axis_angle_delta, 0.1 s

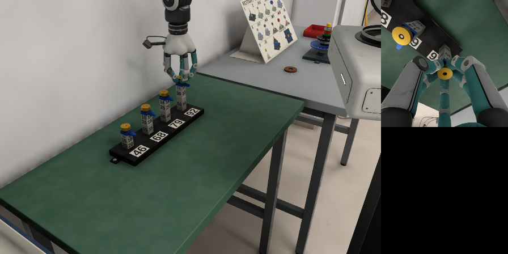R 573 -275 141, 0 0 -100, -55 -83 0, 22, tips 0 -16 147, 17 -5 146, 11 17 146, -12 17 147, -18 -5 146. Base. Camera 295 741 599, 20 -83 -53, -97 -22 -2

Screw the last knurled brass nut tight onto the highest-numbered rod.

position: 0.1 -0.1 -0.2; rotation: 0.00 0.00 -1.00 27.0; gripper: 0.7; thumb: 0.0 1.5 -0.8; index: -1.9 0.9 -1.2; middle: -1.2 -2.0 -1.3; ring: 1.3 -2.0 -1.3; little: 1.8 0.8 -1.1
base: 0.0 0.0 0.0
